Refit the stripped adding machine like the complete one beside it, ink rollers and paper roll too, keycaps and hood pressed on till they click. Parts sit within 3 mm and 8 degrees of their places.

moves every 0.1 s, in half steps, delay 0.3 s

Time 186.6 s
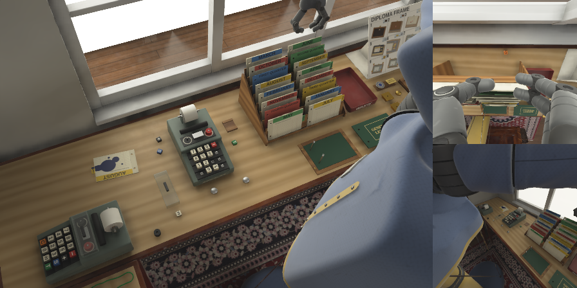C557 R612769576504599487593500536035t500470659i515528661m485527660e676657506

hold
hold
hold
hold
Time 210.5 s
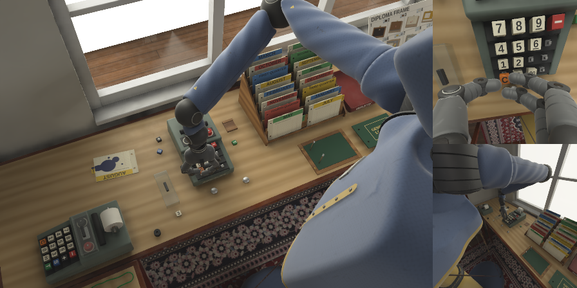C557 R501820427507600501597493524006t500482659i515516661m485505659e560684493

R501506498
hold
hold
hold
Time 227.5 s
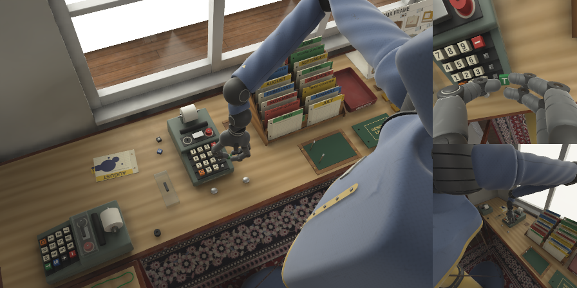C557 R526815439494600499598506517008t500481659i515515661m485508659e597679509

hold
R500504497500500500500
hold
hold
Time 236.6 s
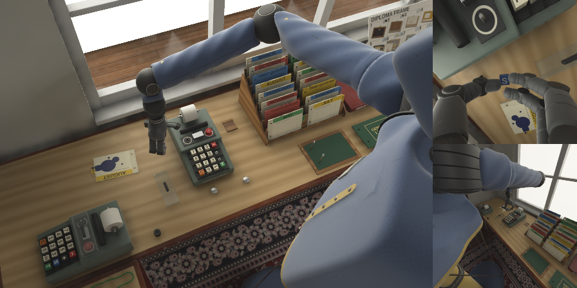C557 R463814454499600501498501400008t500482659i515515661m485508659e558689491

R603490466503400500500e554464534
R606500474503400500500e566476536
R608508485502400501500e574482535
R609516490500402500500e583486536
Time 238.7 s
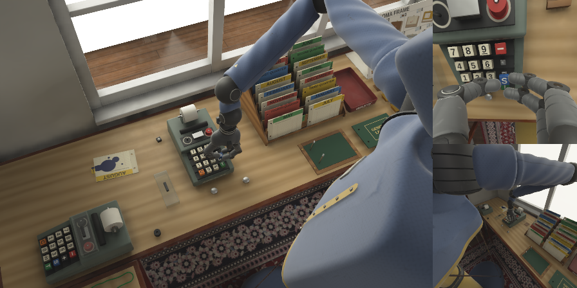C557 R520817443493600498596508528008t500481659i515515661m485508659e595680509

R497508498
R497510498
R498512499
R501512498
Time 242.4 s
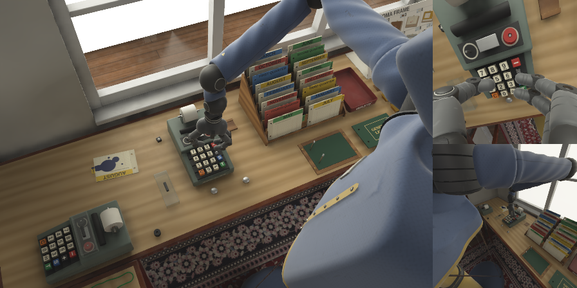C557 R501805452494600501600506492035t500471658i515528661m485528660e583674506

R380512554500572497500e421522459
R387532552500568497500e418536452
R399552543500558500500e425548450
R420574534502548501500e434556449
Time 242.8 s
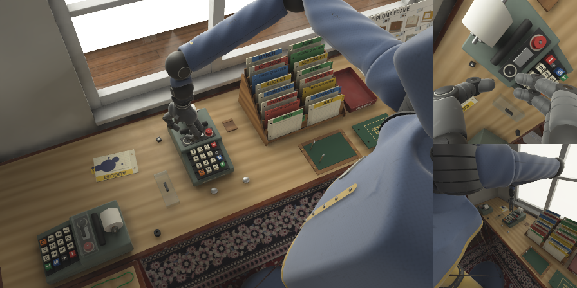C557 R476803464499600501582502442035t500471658i515528661m485528660e566676498

R446586524502534501500
R470590512502520501500
R486578505
R497558500503502502500
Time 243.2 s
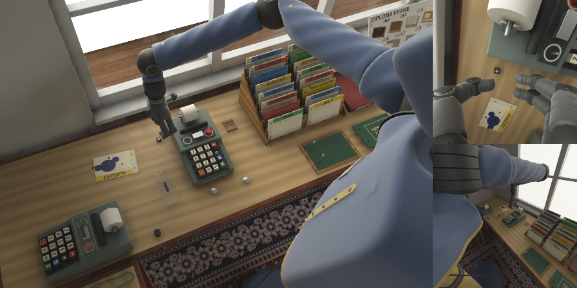C557 R456815473501600499552499415035t500471658i515528661m485528660e551687487

R501534498
R502514497
hold
hold
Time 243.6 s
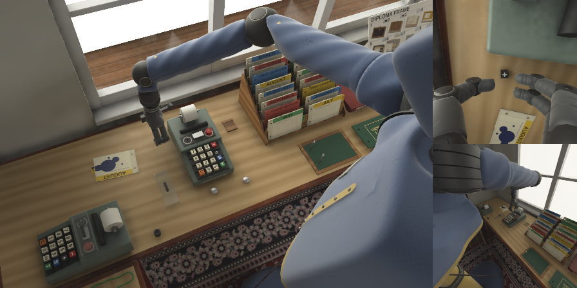C557 R453830475501600500546499411035t500471658i515528661m485528660e548695483

R500502497
hold
hold
hold
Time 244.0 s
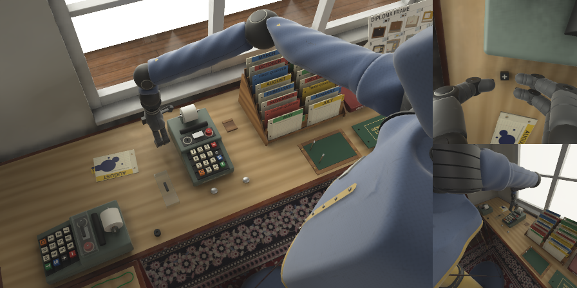C557 R453830474500600500547500412035t500471658i515528661m485528660e548695483

R501514496t500506500i500494499m500495500
R499528494
R501532493m500495500
R499524494t500502500i500495500m500495500
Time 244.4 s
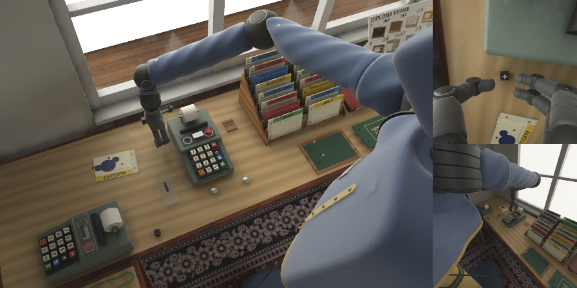C557 R453831474500600500547500412032t500472658i515527660m485527660e548696482

R500514497t500502500i500495500m500495500
Rt500502500i500495500m500495500
Rt500503500i500495500m500495500
Rt500504500i500495500m500495500
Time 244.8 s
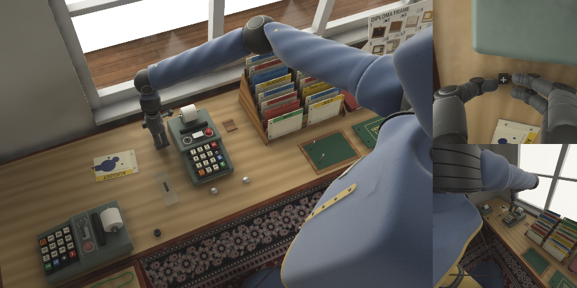C557 R452837474500600500547500412020t500477658i515520660m485520660e547699480

Rt500504500i500495500m500495500
Rt500504500i500495500m500495500
Rt500499500i500501500m500495500
Ri500500499m500495500
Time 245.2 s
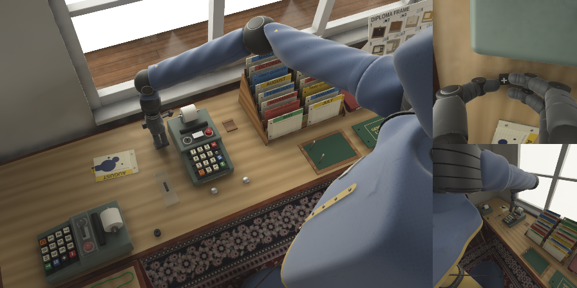C557 R452836474500600500547500412012t500480659i515515660m485514660e547699480

Rm500495500
Rt500503499i500497499m500500499
Rt500505498i500496499m500500499
hold
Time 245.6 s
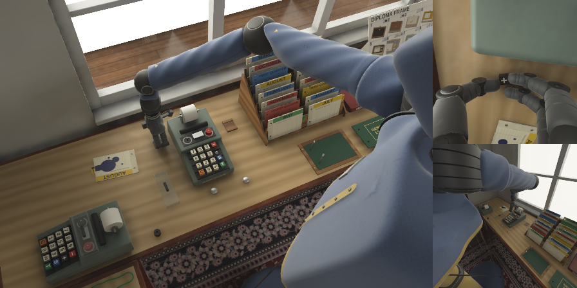C557 R452837474500600500547500412009t500480659i515515660m485508660e547699480

Rt500505498i500495498
hold
R501498498
R501488498
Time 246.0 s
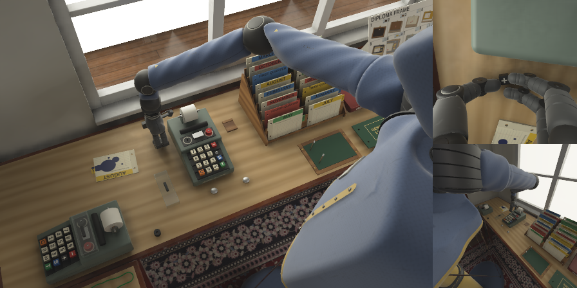C557 R452836474500600500547500412008t500481659i515515660m485508659e547699480

R501474498
R501450498
R504428495500498500500
R511410493500492500500
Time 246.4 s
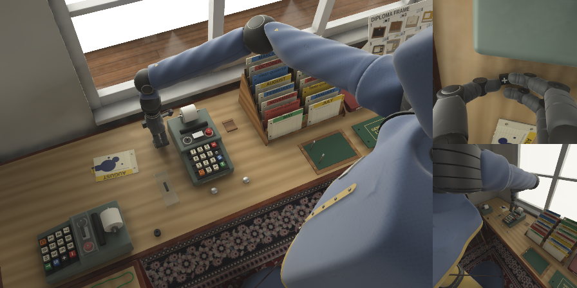C557 R453834474500600500547500412008t500481659i515515661m485508659e548698481

R526404490500484500500e525434537
R549406480500472500500
R573416471500458500500
R598436462502444501500
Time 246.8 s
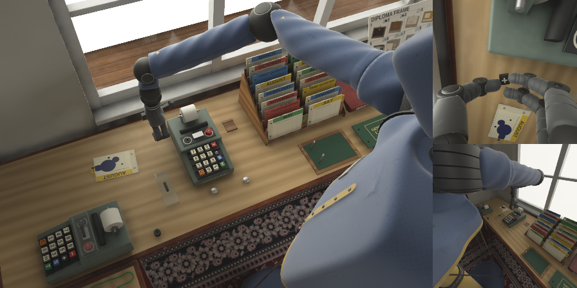C557 R455816473499600501552501415008t500481659i515515661m485508659e553687488

R614454457502434501500
R625478450502428501500e584464545
R628494450502424501500e585468541
R629512448500424500500
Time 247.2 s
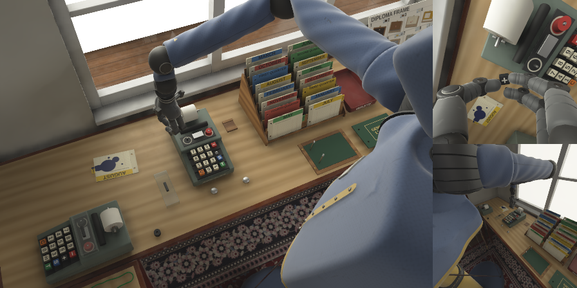C557 R474802466497600502580504440008t500481659i515515661m485508659e569675500

R624522452499426502500
R613534456499434502500
R595542462499446502500
R565546472497462500500e543512510
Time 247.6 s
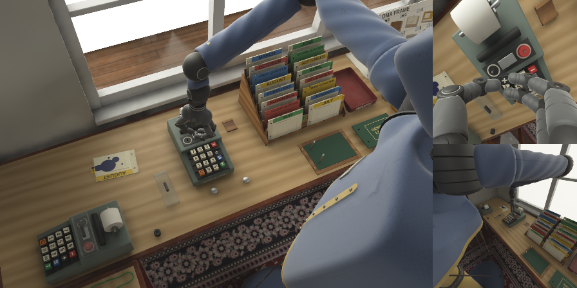C557 R500803456494600501599506490008t500481659i515515661m485508659e587672507

R542544482498476499500e525516504
R521534489500486500500e514514501
R511526493
R502514497
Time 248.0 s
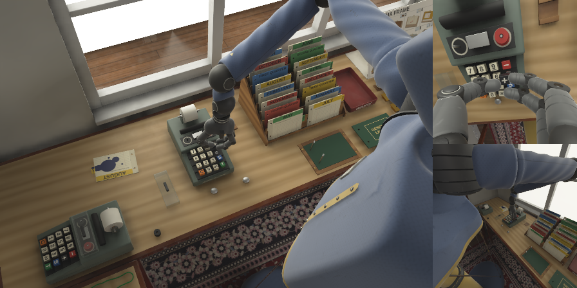C557 R515811450493600499598507521008t500481659i515515661m485508659e596676509

hold
hold
hold
hold
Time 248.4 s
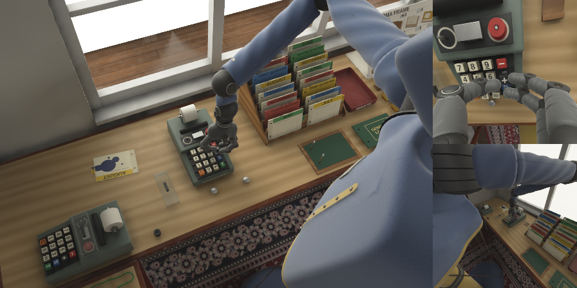C557 R517815450493600499597507523008t500481659i515515661m485508659e596678509

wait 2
R500502497
R500506497
R500510497
R498512499
R498512499
R500512497t500504499i500493497
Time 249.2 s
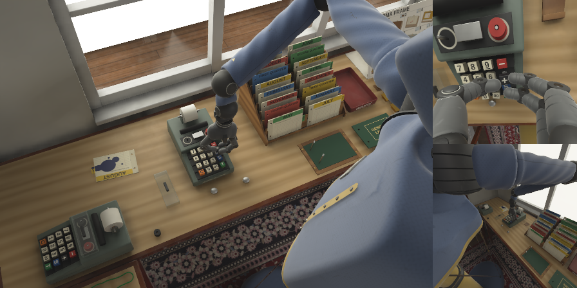C557 R516816450493600498597507523008t500481659i515515661m485508659e596678509

R500510497
R500508497
hold
R502504497
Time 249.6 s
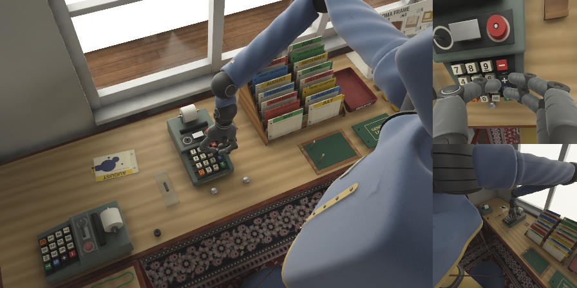C557 R516818450493600498597507523008t500481659i515515661m485508659e596680509

hold
hold
hold
hold
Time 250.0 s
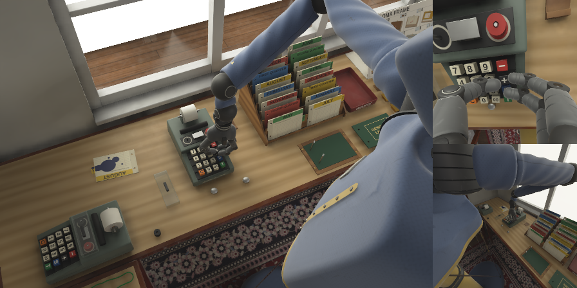C557 R516819450493600498597507523008t500481660i515515661m485508659e596680509

hold
Rt500502499i500497499
Rt500500499i500499500
Rt500498500i500502500m500502500
Rt500497500i500503500m500503500
Rt500495500i500506500m500509500
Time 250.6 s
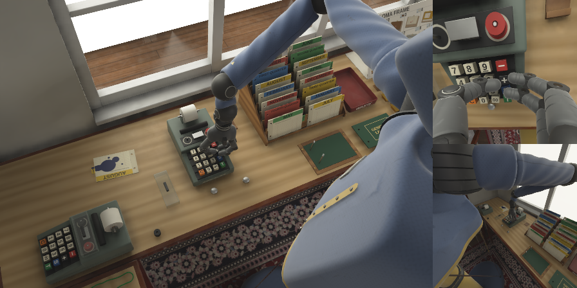C557 R516819450493600499597507523008t500481660i515515661m485508659e596680509

Rt500488500i500512499m500517500
Rt500492500m500515501
Rt500496499m500510501
hold
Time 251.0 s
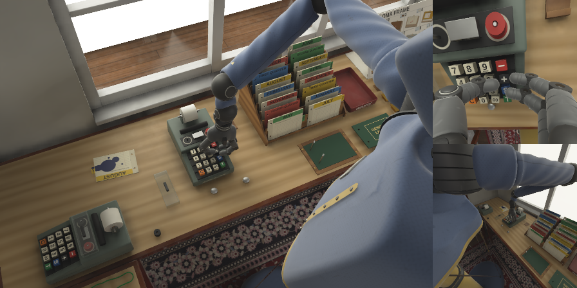C557 R516819450493600499597507523022t500475660i515521661m485517659e596680509

hold
Rm500501500
hold
R500496497
R500490497501500496500
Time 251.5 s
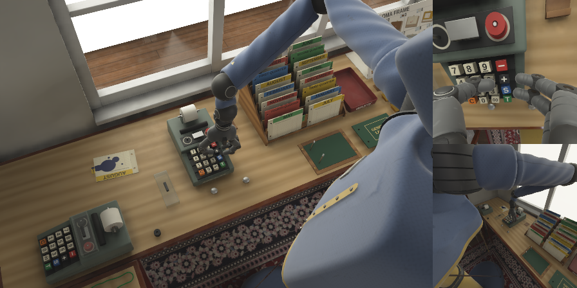C557 R516819450493600499597507523034t500471659i515528660m485527660e596680509

R498480499501500493500
R497470498502500491500
R500466497503500492500
R500468497502498494500
R501476498501500496500
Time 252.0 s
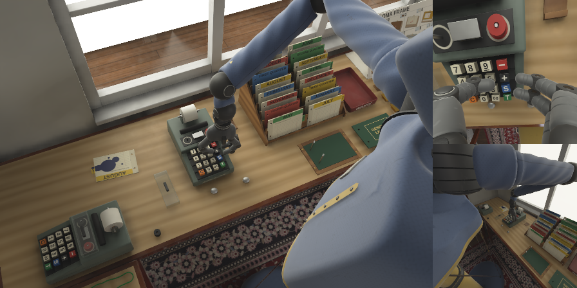C557 R516815450497600499597503523035t500471659i515528660m485527660e593678508

R501484498
R500492497
hold
hold
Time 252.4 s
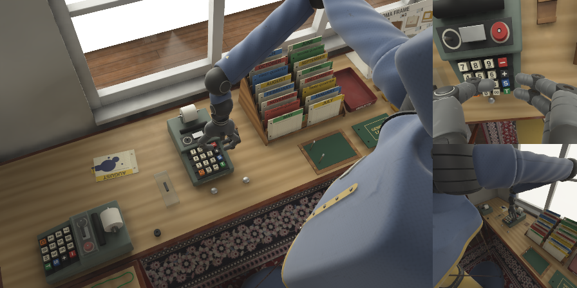C557 R516810450499600500597501523035t500471659i515528660m485527660e591674508

hold
Rt500498503i500502503m500503503
Rt500485513i500515512m500516512
Rt500465519i500538519m500538519
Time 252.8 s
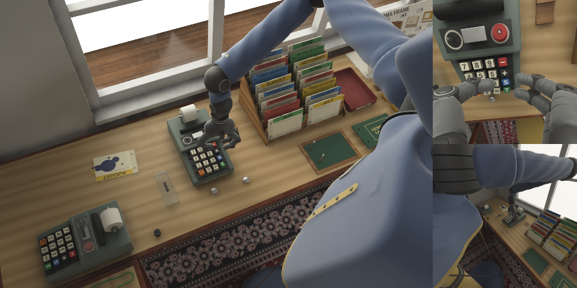C557 R516809450500600500597500523035t500471659i515528660m485527660e591674508

Rt500447514i500547515m500547515
Rt500460506i500540506m500540506
Rt500473498
Ri500513498m500513498
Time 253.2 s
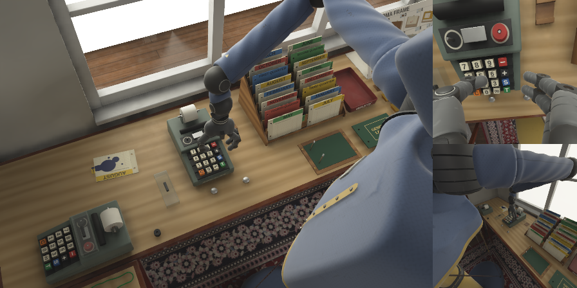C557 R516809450500600500597500523107t500435679i515564680m485564679e591674508

hold
hold
R499500494t500508500i500492500m500492500
R496500492t500512500i500488500m500489500
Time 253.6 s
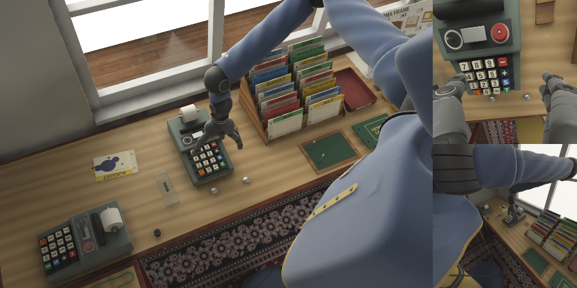C557 R516809450500600500597500523152t500408677i515590679m485589679e591674508

R493502487500504500500t500511499i500490499m500490499
R488502480500506500500t500509499i500491499m500490499e482500494
R482502471500508500500t500507499i500490499m500489499e472500491
R475502463500510500500t500506500i500489500m500489500e464504487
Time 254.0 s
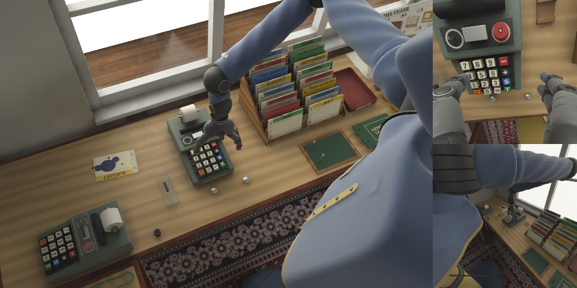C557 R515810448500600500598500521134t500421677i515578678m485578678e589674508

R473504459500512500500t500506500i500488500m500488500e463508486
R472502458500512500500t500507500i500488500m500487500
R472502458500512500500t500508500i500488500m500488500
R470504457502514501500t500508500i500488500m500488500
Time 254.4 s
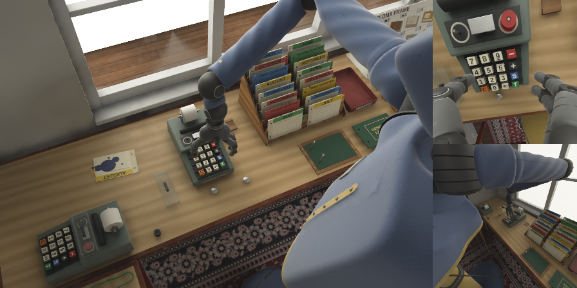C557 R510810441500600500599500514112t500429677i515564678m485563678e582676505

R473504456502514501500t500509500i500488500m500488500
R473504456500512500500t500509500i500488500m500488500
R472506458500512500500t500509500i500488500m500488500
R470506457500514500500t500509500i500488500m500488500
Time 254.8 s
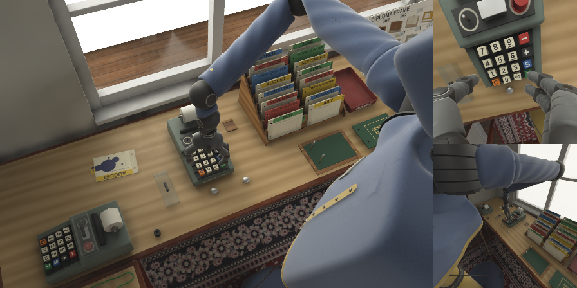C557 R504810433500600500600500505090t500438677i515551678m485550678e573679501

R470506457500514500500t500510500i500488500m500488500
R470506457500512500500t500512500i500488500m500488500e460506477
R473506456500512500500t500512500i500488500m500489500e460504477
R472506458502512501500t500512500i500495500m500495500
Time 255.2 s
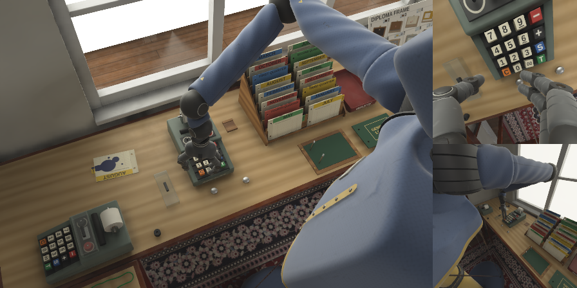C557 R498812425500600500600500495064t500450677i515536678m485535678e564682496

R473508456502512501500t500512500i500495500m500496500
R472506458500514500500t500512500
R470508457500514500500t500501500m500498500
R470506457500512500500t500503499i500496499m500496499
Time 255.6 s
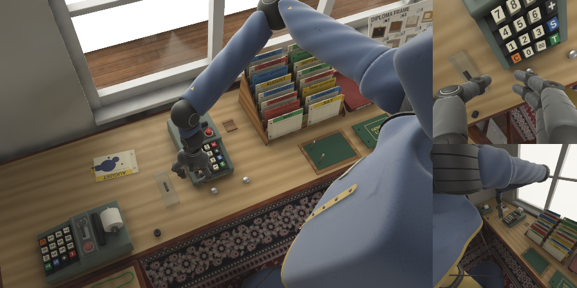C557 R491813415500600500599500485036t500467677i515526678m485525678e555684490

R471506455500512500500t500501500i500499500m500499500
R472508458500514500500t500505499i500498499m500498499
R472510458502514501500t500507499i500497499m500497499
R473508456502512501500t500499500i500501500m500501500
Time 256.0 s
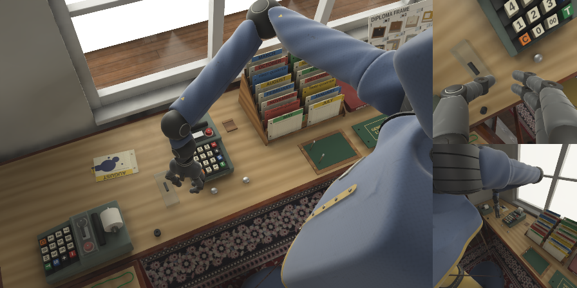C557 R485814407500600500597500477030t500470676i515523678m485523678e547688484

R470508457500512500500t500501500i500500501m500500501
R470508457499512502500t500500501i500503501m500503501
R472510458499512502500e469506468
R472512458502514501500e467506467
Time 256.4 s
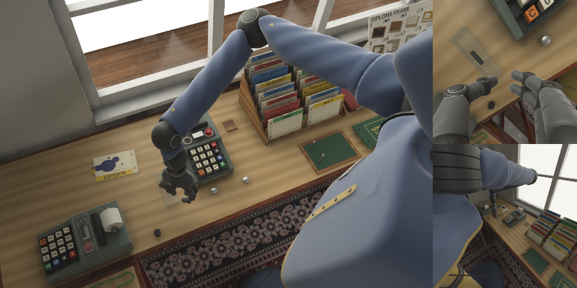C557 R478816398501600500594499466026t500473676i515522678m485522678e540692477

R470512457502514501500
R473514456500514500500
R472514458500512500500
R472516458500512500500
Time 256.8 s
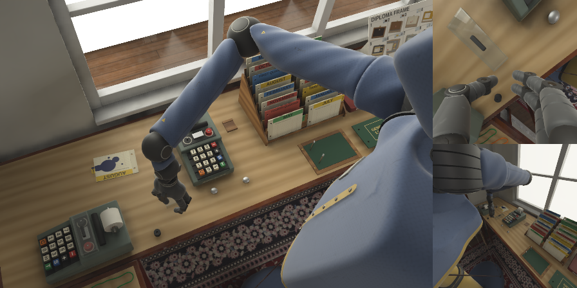C557 R473818390500600500591500458027t500474677i515524678m485524678e533694469

R470516457502512501500
R471518455502514501500
R473520459500514500500
R475520463499512502500
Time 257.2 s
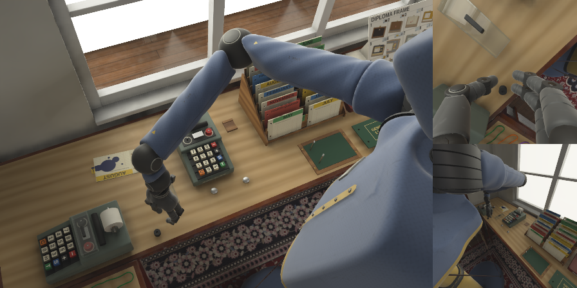C557 R467821382500600500587500450027t500474677i515524678m485524678e527698461

R479518468499508502500
R485516473502506501500
R492512484502504501500
R496508489
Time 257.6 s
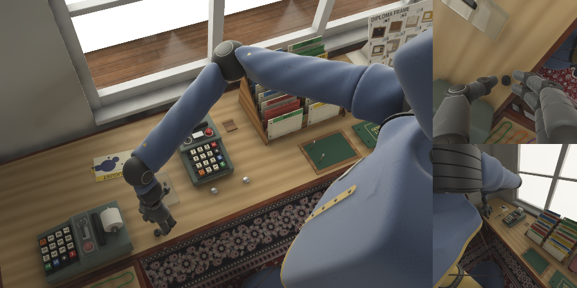C557 R461825374500600500582499443027t500474677i515524678m485524678e522703454

R498504496
hold
hold
hold
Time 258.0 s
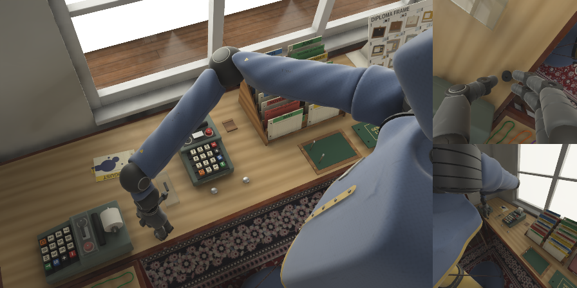C557 R460827372500600500581500441027t500474677i515524678m485524678e521704451

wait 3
R501506496
R502512494500502500500
R504520495
R502524497
R502524497
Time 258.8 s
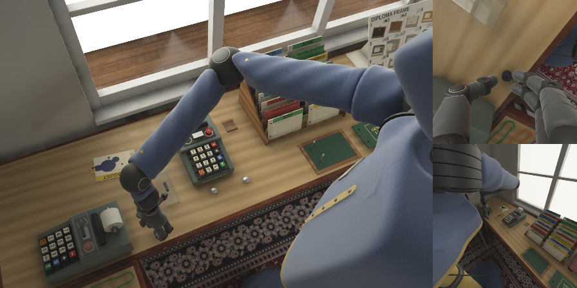C557 R460828372500600500581500441027t500474677i515524678m485524678e521705451

R501520496
R501514496
R500510497
hold
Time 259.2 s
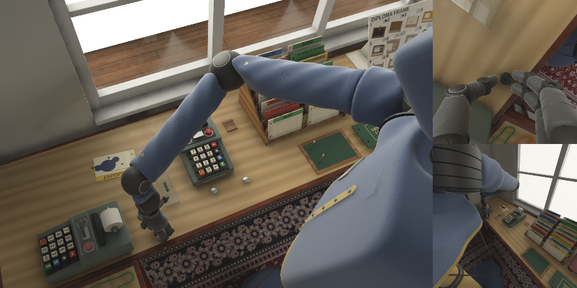C557 R460832371500600500580500441027t500474677i515524678m485524678e522708450

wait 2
Rt500505500i500495500m500495500
hold
Rt500505500i500495500m500495500
Rt500505500i500495500m500495500
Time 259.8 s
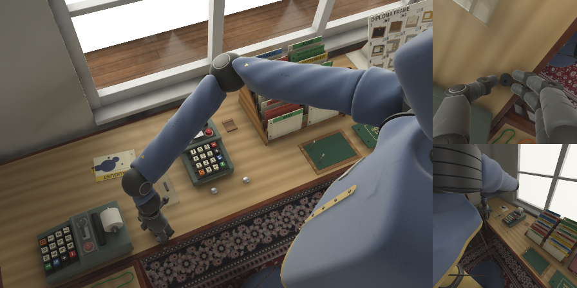C557 R460833371500600500580500441027t500475677i515524678m485524678e522708449

Rt500505500i500495500m500495500
Rt500501500i500494500m500495500
Rt500502499i500498499m500498499
Rt500506497i500497498m500497498
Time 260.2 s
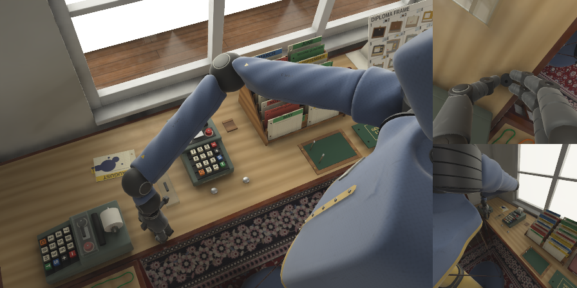C557 R460833371500600500580500441014t500481677i515518679m485518678e522708449

Rt500508497i500497498m500497498
Ri500496498m500496498
hold
Ri500495498
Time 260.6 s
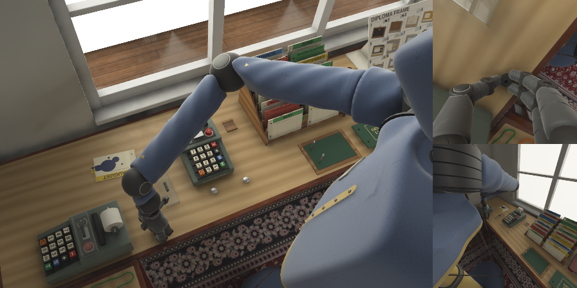C557 R460833371500600500580500441013t500482676i515517678m485517678e522708449

Rm500495499
hold
hold
R501486498
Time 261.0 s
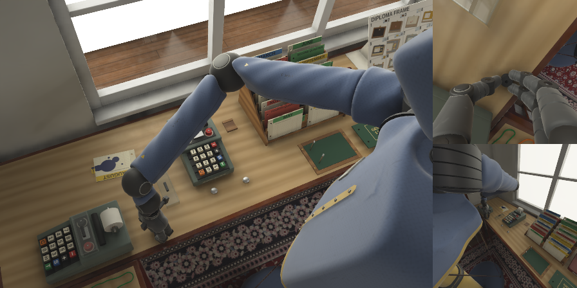C557 R460833371500600500580500441012t500482676i515517678m485517678e522708449

R502466501
R503446510500504500500e493448522
R508436522500508500500e490422530
R514434547500516500500e506422548
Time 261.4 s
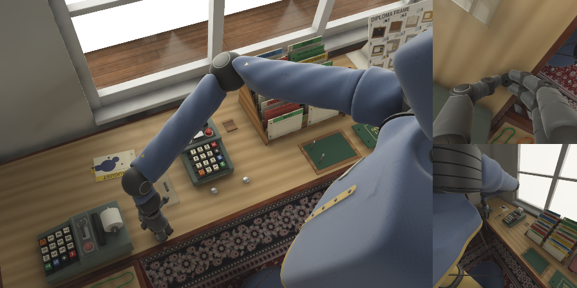C557 R461829372500600500580500440012t500482676i515517678m485517678e522706451

R521440572500524497500
R528448598500532497500e543432579
R533456614500538500500e554428584
R536460624500542500500e569446587
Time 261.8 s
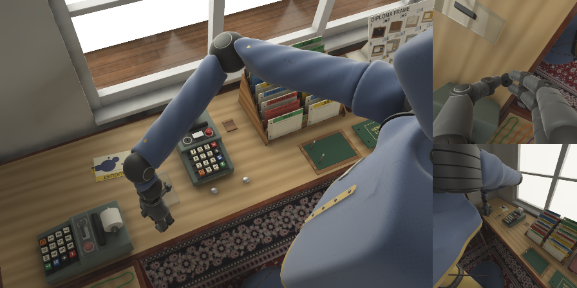C557 R463816381499600500573500432012t500482676i515517678m485517678e524693461

R538466628500542497500e585464589
R536470629500542497500e589474581
R535474628501542498500e591474575
R534480625500544500500e590478567
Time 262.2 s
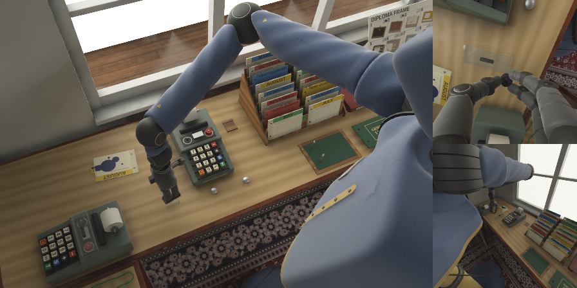C557 R471807407499600500550500414012t500482676i515517678m485517678e539681479

R534484625500544500500
R536486624501542498500
R534488620501540498500
R529496603501534498500
